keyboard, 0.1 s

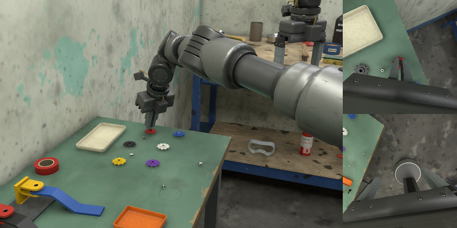R 320 257 918, 0 100 0, 90 0 44, 110. L -62 490 1093, -19 94 29, 83 0 56, 7. Camera 523, 0 39 92, 100 -1 0

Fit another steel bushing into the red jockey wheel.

L> x1
